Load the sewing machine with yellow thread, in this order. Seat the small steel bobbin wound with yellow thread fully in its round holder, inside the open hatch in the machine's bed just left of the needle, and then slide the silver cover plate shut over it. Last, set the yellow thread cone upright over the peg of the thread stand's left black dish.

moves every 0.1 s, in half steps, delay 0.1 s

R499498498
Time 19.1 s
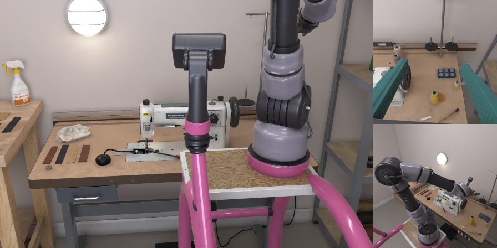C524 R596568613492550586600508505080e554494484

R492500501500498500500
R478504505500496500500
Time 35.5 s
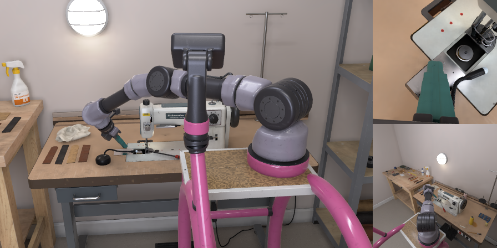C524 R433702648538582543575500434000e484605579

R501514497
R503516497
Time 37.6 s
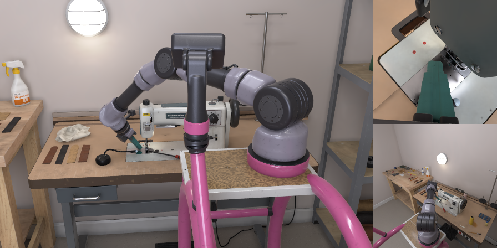C524 R448704649538582543575500434000e490590586

R481444476
R480438463498498501500
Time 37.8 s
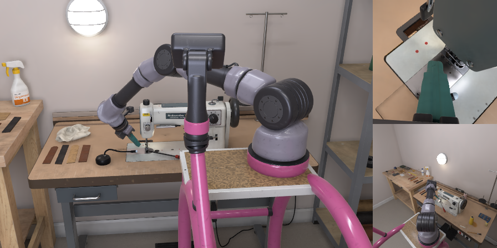C524 R447699648538582543575500434000e490586585

R485436450
R494434435497498503500
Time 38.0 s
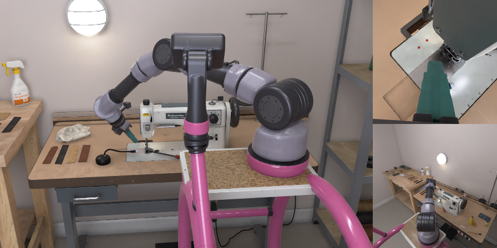C524 R444693644538582543575500434000e489581584

R505438426497498503500e514414483
R519440424494496502500
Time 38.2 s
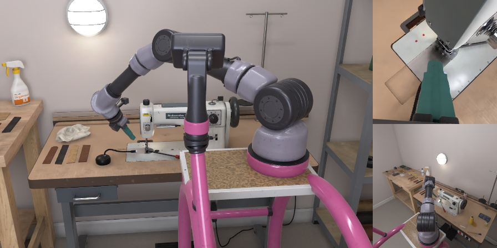C524 R443686638536583543576500435000e490572581

R534446427494496502523
R555450435495498504500
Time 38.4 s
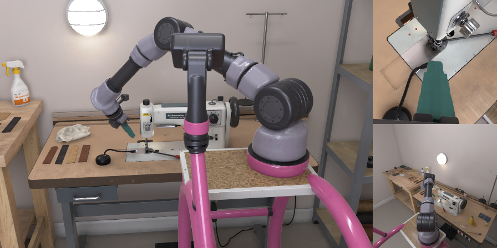C524 R445680629535584542577500436000e492562579

R575458446494498502540
R591464458494496502540
